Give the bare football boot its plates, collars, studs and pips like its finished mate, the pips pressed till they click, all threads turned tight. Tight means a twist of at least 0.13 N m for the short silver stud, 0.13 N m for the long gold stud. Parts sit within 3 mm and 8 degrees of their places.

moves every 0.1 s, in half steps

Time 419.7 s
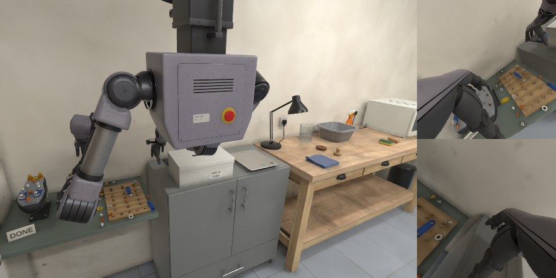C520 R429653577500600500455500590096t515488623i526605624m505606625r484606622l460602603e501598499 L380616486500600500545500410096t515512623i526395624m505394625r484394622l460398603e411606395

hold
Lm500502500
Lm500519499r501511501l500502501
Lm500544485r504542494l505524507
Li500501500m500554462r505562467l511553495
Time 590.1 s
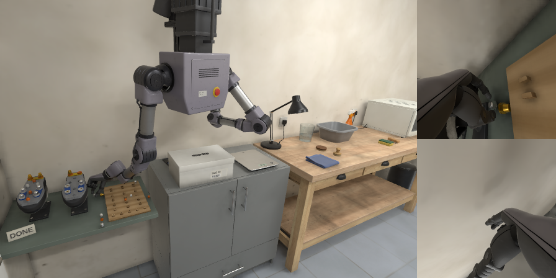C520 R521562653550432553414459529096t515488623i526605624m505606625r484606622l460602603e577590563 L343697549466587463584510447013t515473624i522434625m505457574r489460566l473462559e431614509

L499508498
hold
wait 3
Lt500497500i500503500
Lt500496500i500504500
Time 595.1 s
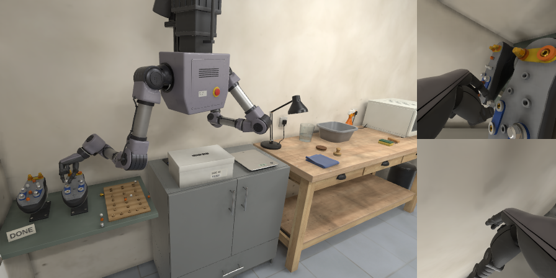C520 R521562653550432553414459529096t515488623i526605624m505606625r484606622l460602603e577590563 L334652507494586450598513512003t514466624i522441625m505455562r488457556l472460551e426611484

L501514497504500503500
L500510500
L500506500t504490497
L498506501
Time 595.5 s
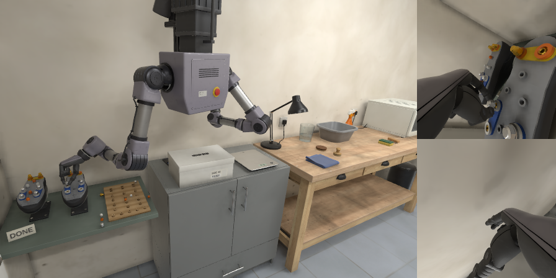C520 R521562653550432553414459529096t515488623i526605624m505606625r484606622l460602603e577590563 L334655507493587451598514512004t515466624i522441625m505455562r488457556l472460551e426611483

L500508500
L500506500
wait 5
Lt501495499i500505499
Lt500501500i500501500
Li500499500
hold
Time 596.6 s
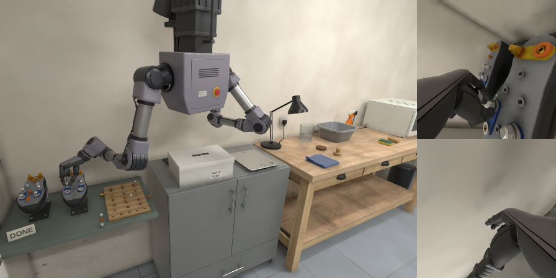C520 R521562653550432553414459529096t515488623i526605624m505606625r484606622l460602603e577590563 L334656507493587451598514512006t516468624i522439626m505455562r488457556l472460551e426611484

Lt501500500i500499500
Lt500501500i500499500
Lt500504500i500496500
Lt500504500
Lm500501503r500501503l500501502
Lm500502507r500501505l500501504
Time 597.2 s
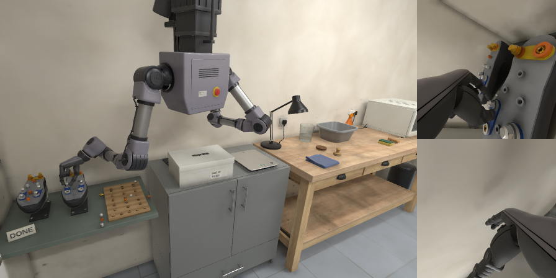C520 R521562653550432553414459529096t515488623i526605624m505606625r484606622l460602603e577590563 L334656507493587451598514512012t516472624i522435626m505455563r488458556l472460551e426611484

Lt500501500i500499500m500502507r500501506l500501504
Lm500501507r500501506l500501505
L501496502m500500505r500501505l500501504
L501488502l500501504
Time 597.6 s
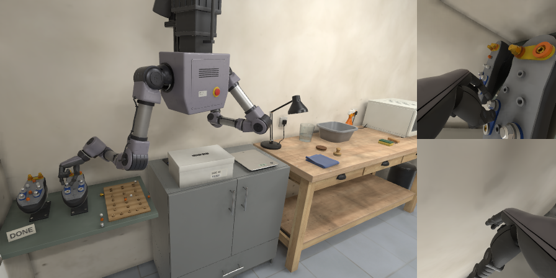C520 R521562653550432553414459529096t515488623i526605624m505606625r484606622l460602603e577590563 L334655507493587451598514512012t515473624i522434626m505457572r489459564l473462557e426611484

L505478511498506501500m500499502
L511466523495516503500
L523464549489530505500r500500501
L540474578484548508500
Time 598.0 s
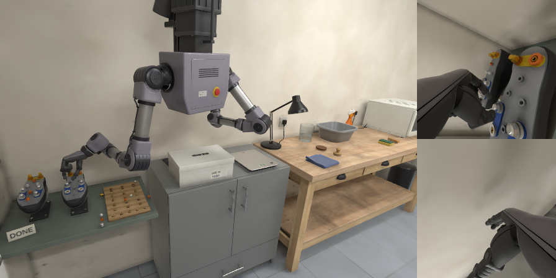C520 R521562653550432553414459529096t515488623i526605624m505606625r484606622l460602603e577590563 L336649512486585449599516500012t515473624i522434626m505456574r489459566l473462559e431612485

L551494597480556510500
L554512603479560512500
L549534596481558511500
L546552591482556509500
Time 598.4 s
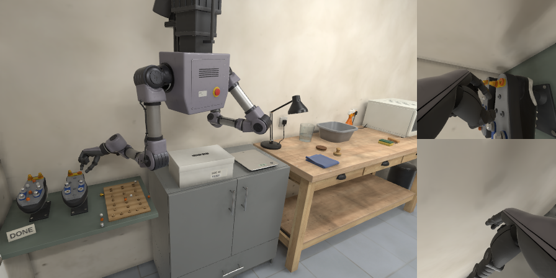C520 R521562653550432553414459529096t515488623i526605624m505606625r484606622l460602603e577590563 L346650533458575449588521457013t515473624i522434626m505456574r489459566l473462559e449614495

L542570582484550508500
L535586572486546507500
L527602556487540506500
L518610538491532504500
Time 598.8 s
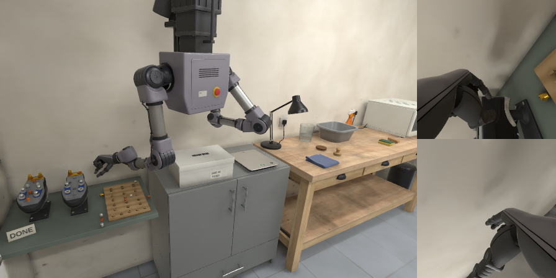C520 R521562653550432553414459529096t515488623i526605624m505606625r484606622l460602603e577590563 L353666549438566457568518429013t515473624i522434626m505456574r489459566l473462559e453614498

L511602523495522503500
L505582511498514501500
L502560504500508500500
L499540498501504497500
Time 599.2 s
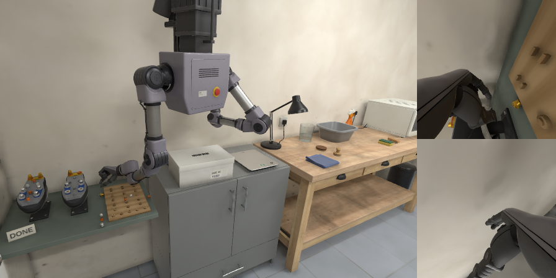C520 R521562653550432553414459529096t515488623i526605624m505606625r484606622l460602603e577590563 L354684553432563463559517421013t515473624i522434626m505456574r489459566l473462559e445615499

L499524498
hold
hold
hold
hold
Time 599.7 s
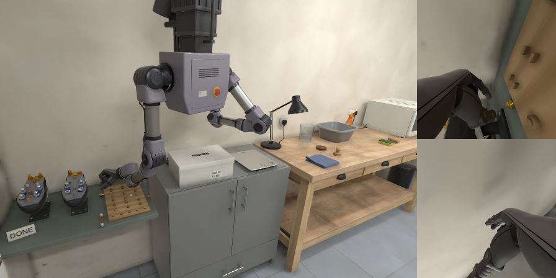C520 R521562653550432553414459529096t515488623i526605624m505606625r484606622l460602603e577590563 L354687552432564463559516421013t515473624i522434626m505456574r489459566l473462559e444615499

hold
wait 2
L495520498502504495500
L490540498506508488500
L487546495507510488500
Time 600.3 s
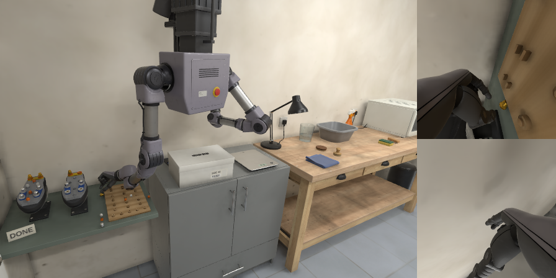C520 R521562653550432553414459529096t515488623i526605624m505606625r484606622l460602603e577590563 L353692552434568467556516419013t515473624i522434626m505456574r489459566l473462559e440615499

L488546494507508488500
L493536495504504489500
L495520498502502495500
L498512501
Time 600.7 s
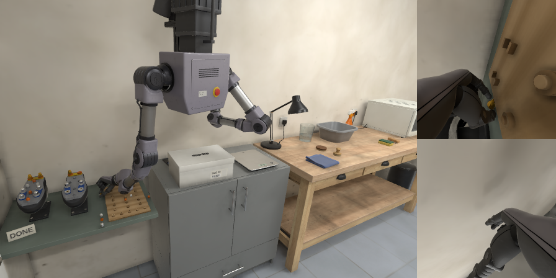C520 R521562653550432553414459529096t515488623i526605624m505606625r484606622l460602603e577590563 L351699552437572471555515417013t515473624i522434626m505456574r489459566l473462559e434614499

L497508499
hold
hold
Lt501501501
hold
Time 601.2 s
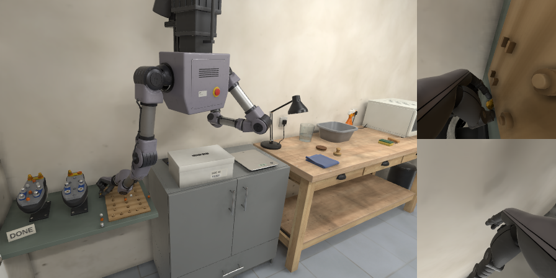C520 R521562653550432553414459529096t515488623i526605624m505606625r484606622l460602603e577590563 L351700552437573471555515418012t514472624i522434626m505456574r489459566l473462559e433614499

Lt501500501i500502500
Lt501496500i500505500
Lt501495500
Lt501494500i499505500
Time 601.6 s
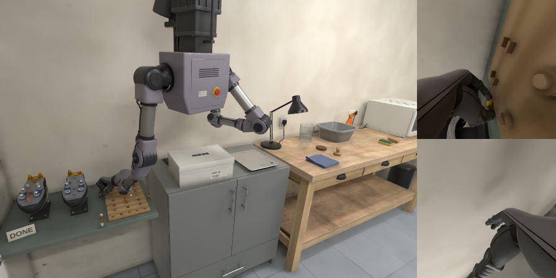C520 R521562653550432553414459529096t515488623i526605624m505606625r484606622l460602603e577590563 L351700552437573471555515418008t514470625i522437626m505456574r489459566l473462559e433614499

Lt501495500i500506500
Lt501497499i500503499
Lt501494498i500506497m500500497r500500498l500500498
Lr500500497
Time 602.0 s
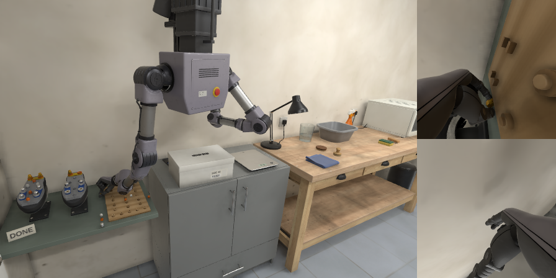C520 R521562653550432553414459529096t515488623i526605624m505606625r484606622l460602603e577590563 L351700552437573472555515418006t515468624i522438626m505456573r489459566l473462559e433614499

Lt500493498i499508498m500500497r500500497l500500497
Lm500500497r500500497
Lt501496499m500500497r500500497l500500498
Lm500500497r500500497l500499498
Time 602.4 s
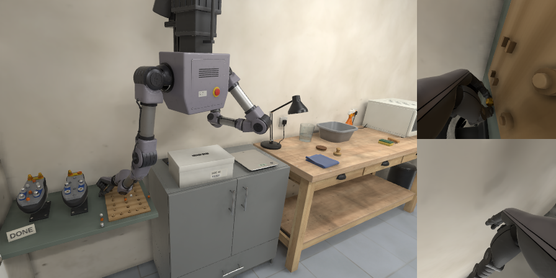C520 R521562653550432553414459529096t515488623i526605624m505606625r484606622l460602603e577590563 L351700552437573472555515418001t514465624i521441625m505456569r489459561l473462556e433614499

Lt502496499r500499498
L502502499500498500500m500500498l500499498
L499502498501492497500r500499499
L497502499502486495500
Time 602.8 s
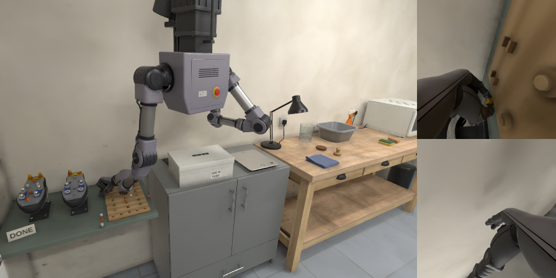C520 R521562653550432553414459529096t515488623i526605624m505606625r484606622l460602603e577590563 L351700551438573470557515419001t515465624i521442625m505456567r488458559l473461553e433614500

L496500500504478494500
L493500499504470494500
L490500498504466494500
L490500498504466494500
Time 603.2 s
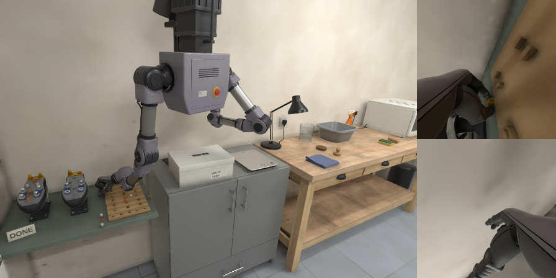C520 R521562653550432553414459529096t515488623i526605624m505606625r484606622l460602603e577590563 L350700551449577462572514432000t515465624i521443625m505456566r488458559l473461553e434614506

L490502498502466495500
L494502501499468498500
L498502501500470500500
L500502500500474500500
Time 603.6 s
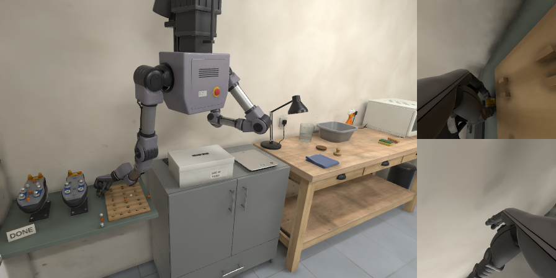C520 R521562653550432553414459529096t515488623i526605624m505606625r484606622l460602603e577590563 L349700551460579453586514451000t515465624i521443625m505456566r488458559l473461553e431613515

L499502498498480501500
L499502498497486499500
L499502498499492498500
hold
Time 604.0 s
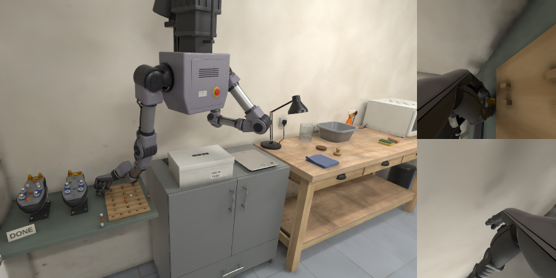C520 R521562653550432553414459529096t515488623i526605624m505606625r484606622l460602603e577590563 L349700551466578448591513460000t515465624i521443625m505456566r488458559l473461553e429612520

hold
Lt500496499i500502499
Lt500499500i500501500
Lt500501500i500499500
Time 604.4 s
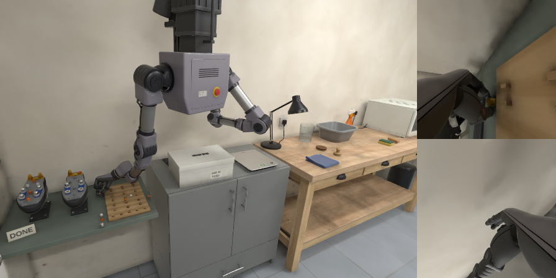C520 R521562653550432553414459529096t515488623i526605624m505606625r484606622l460602603e577590563 L349700551466578448591513461001t514466624i521443625m505456566r488458559l473461553e429612520

hold
Lt500501500
Li500498500
Lt500503500i500496501
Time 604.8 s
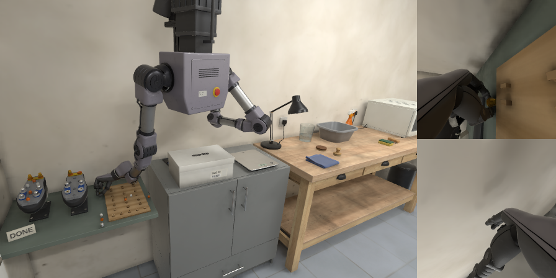C520 R521562653550432553414459529096t515488623i526605624m505606625r484606622l460602603e577590563 L349700551466578448591513461003t514467624i521442624m505456566r488458559l473461553e429612520

Lt501505500i501492501m500500502r500501502l500501502
Lt501506500i501490501m500500505r500501504l500501504
Lt501506500i501489501m500500506r500501505l500501504
Lt501506501i501492501m500500505r500501504l500500504
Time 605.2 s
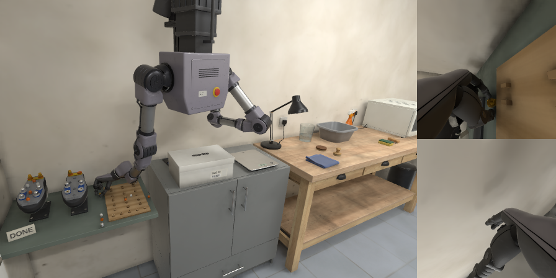C520 R521562653550432553414459529096t515488623i526605624m505606625r484606622l460602603e577590563 L349700551466578448591513461012t514471623i522432625m505456572r489459563l473462557e429612520

L502500499t501506501r500501503
Lt501499501i500502500l500500501
L503498501t501495499i499507499m500500498r500499498l500500498
L503494501t501494499m500500497r500500497
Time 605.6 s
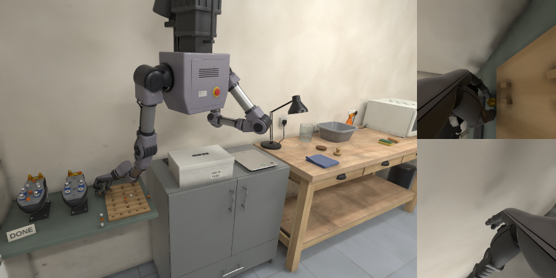C520 R521562653550432553414459529096t515488623i526605624m505606625r484606622l460602603e577590563 L349699551467578448591513461010t515470624i522434625m505456572r489460564l473462558e429612520

L502486504i500504499m500500497r500500497l500500498
L503478505t500504501i500499501m500500503r500500503l500500502
L503468507499506503500
L504456505495512504500i500498501m500500503r500500503
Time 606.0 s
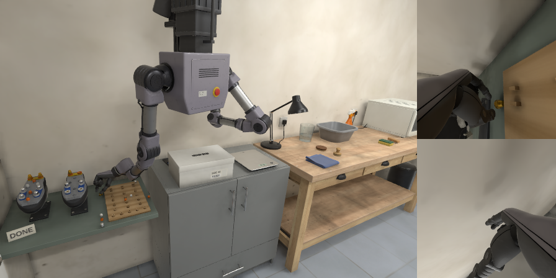C520 R521562653550432553414459529096t515488623i526605624m505606625r484606622l460602603e577590563 L350694552464578448590514458011t515472624i522434626m505456574r489460566l473462559e433613518

L509438505491522509500
L512424507488534512500t500501500
L515426508487540515500
L512432506485542516500
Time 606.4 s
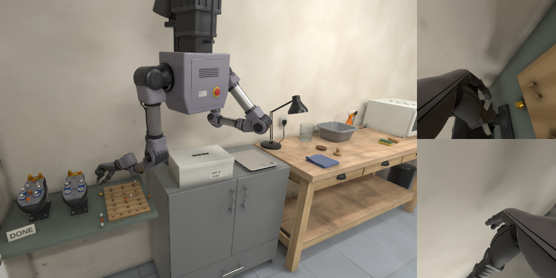C520 R521562653550432553414459529096t515488623i526605624m505606625r484606622l460602603e577590563 L351678554446570453576516437013t515473624i522434626m505456574r489460566l473462559e445615508

L509448505486536513500
L505466502491526509500
L498488501496514506500
L494506496
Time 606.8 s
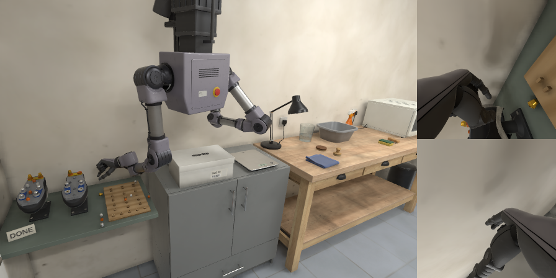C520 R521562653550432553414459529096t515488623i526605624m505606625r484606622l460602603e577590563 L352672554435564459563517424013t515473624i522434626m505456574r489460566l473462559e449614501

hold
hold
hold
hold
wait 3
